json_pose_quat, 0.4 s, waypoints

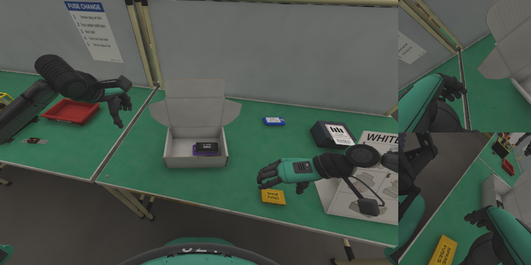R 286 -256 99, 0 -1 -100, 19 98 -1, 96, tips 15 -12 123, 22 104 125, 4 106 125, -13 107 122, -28 102 104. L 475 249 238, 0 1 -100, -100 -3 0, 68, tips 15 -6 124, 21 -88 125, 4 -88 125, -12 -88 122, -28 -89 109. Base. Head 0 46. Camera 103 0 577, 66 0 -75, 0 -100 0
{"right": {"position": [0.286, -0.256, 0.099], "rotation": [0.003, 0.094, 0.996, -0.004], "gripper": 0.096, "thumb": [0.015, -0.012, 0.123], "index": [0.022, 0.104, 0.125], "middle": [0.004, 0.106, 0.125], "ring": [-0.013, 0.107, 0.122], "little": [-0.028, 0.102, 0.104]}, "left": {"position": [0.475, 0.249, 0.238], "rotation": [0.007, -0.718, 0.696, 0.004], "gripper": 0.068, "thumb": [0.015, -0.006, 0.124], "index": [0.021, -0.088, 0.125], "middle": [0.004, -0.088, 0.125], "ring": [-0.012, -0.088, 0.122], "little": [-0.028, -0.089, 0.109]}, "base": [0.000, 0.000, 0.000], "head": [0.001, 0.799]}

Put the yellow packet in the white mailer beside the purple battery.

{"right": {"position": [0.281, -0.262, 0.097], "rotation": [0.003, 0.073, 0.997, -0.004], "index": [0.022, 0.106, 0.124], "middle": [0.004, 0.106, 0.126], "ring": [-0.013, 0.107, 0.121], "little": [-0.028, 0.104, 0.102]}, "left": {"gripper": 0.067, "ring": [-0.012, -0.089, 0.122], "little": [-0.027, -0.090, 0.109]}, "head": [0.003, 0.799]}
